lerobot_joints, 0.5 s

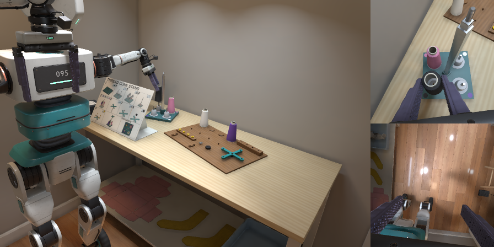R joints 151 28 -122 87 -40 97 -133, 409 -162 458, 0 0 -100, 0 -100 0, 128. L joints 102 144 -80 53 -83 84 118, -115 797 182, 41 23 -88, 51 -86 1, 41. Torso joints 401. Base. Camera 1168 -506 701, -57 72 -39, 77 64 6
{"right_j1.pos": 150.5, "right_j2.pos": 27.8, "right_j3.pos": -122.1, "right_j4.pos": 87.3, "right_j5.pos": -39.5, "right_j6.pos": 96.7, "right_j7.pos": -132.9, "right_grip.pos": 100, "left_j1.pos": 102.1, "left_j2.pos": 144.0, "left_j3.pos": -80.3, "left_j4.pos": 52.7, "left_j5.pos": -82.9, "left_j6.pos": 84.4, "left_j7.pos": 117.7, "left_grip.pos": 32, "t1.pos": 400.6, "forward.pos": 0.0, "left.pos": 0.0, "turn_left.pos": 0.0}

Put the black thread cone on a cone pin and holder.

{"right_j1.pos": 150.5, "right_j2.pos": 27.8, "right_j3.pos": -122.1, "right_j4.pos": 87.3, "right_j5.pos": -39.5, "right_j6.pos": 96.7, "right_j7.pos": -132.9, "right_grip.pos": 100, "left_j1.pos": 104.5, "left_j2.pos": 143.9, "left_j3.pos": -82.9, "left_j4.pos": 51.8, "left_j5.pos": -83.6, "left_j6.pos": 82.4, "left_j7.pos": 116.4, "left_grip.pos": 24, "t1.pos": 400.6, "forward.pos": 0.1, "left.pos": 0.0, "turn_left.pos": 0.0}
